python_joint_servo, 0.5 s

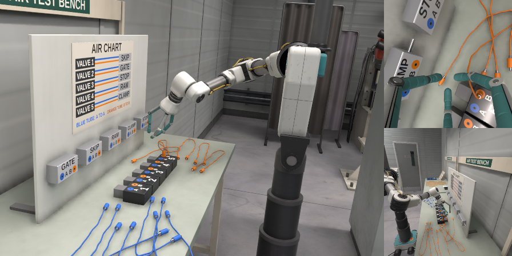R joints 67 61 -91 123 37 -77 -98, 592 -293 137, 48 -16 -86, -85 15 -50, 26, tips 0 -20 200, 17 10 199, -17 9 200. Torso joints 485. Base. Camera 81 1217 607, 21 -94 -26, -97 -24 7
arm.servo_j([1.174, 1.059, -1.596, 2.141, 0.653, -1.337, -1.702])
arm.gripper.move(0.026)
arm.move_thumb(0.000, -0.020, 0.200)
arm.move_index(0.017, 0.010, 0.199)
arm.move_middle(-0.017, 0.009, 0.200)
torso.move(0.485)
base.move(0.000, 0.000, 0.000)

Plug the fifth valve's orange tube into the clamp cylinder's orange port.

arm.servo_j([1.169, 1.049, -1.487, 2.015, 0.895, -1.240, -1.488])
arm.move_middle(-0.017, 0.010, 0.200)
